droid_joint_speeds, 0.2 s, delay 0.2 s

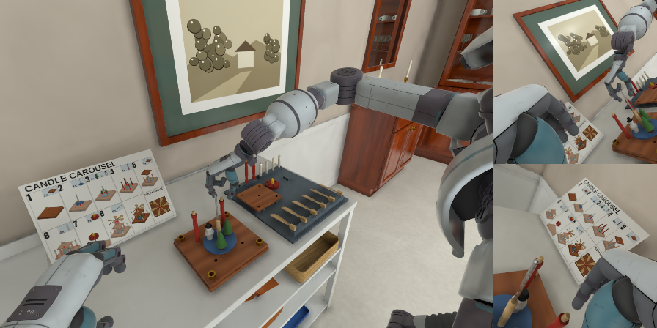R joints 123 19 -105 100 57 -55 66, 737 165 173, 4 2 -100, 86 50 4, 19, tips 21 30 154, 22 85 155, 9 55 91. L joints 28 50 43 99 104 -89 -46, 559 601 295, 37 -35 -86, -61 60 -51, 62, tips 22 -17 153, 30 -99 154, 6 -99 154. Torso joints 447. Camera 224 640 664, 56 -68 -47, -77 -63 -2

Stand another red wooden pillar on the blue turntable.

[0.04, 0.33, -0.05, -0.02, 0.18, 0.19, -0.38, 0.84, 0.000, 0.000, 0.000, 0.000, 0.000, 0.000, 0.000, 0.000, 0.000, -0.02, -0.01, 0.00, -0.01, -0.01, 0.00, -0.02, 0.48, 0.000, 0.000, 0.000, 0.000, 0.000, 0.000, 0.000, 0.000, 0.000, 0.009]
